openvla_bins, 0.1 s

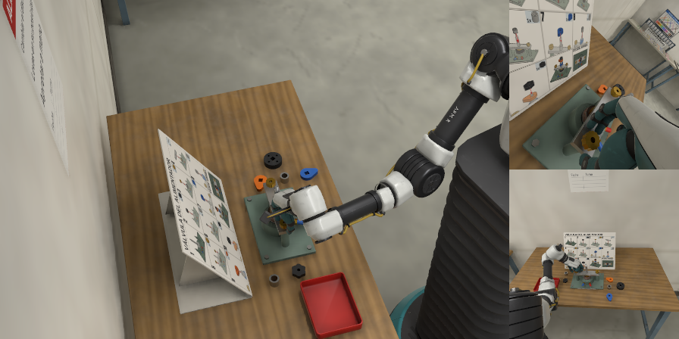R 80 141 1819, 5 67 74, -39 -67 63, 36, tips 15 21 124, 24 72 125, 6 72 125, -10 40 66, -21 39 59. Base. Camera 1562, -5 -67 -74

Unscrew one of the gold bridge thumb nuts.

128 128 128 128 133 134 43 128 132 128 128 123 128 128 124 128 128 128 128 128 128 128 128 128 128
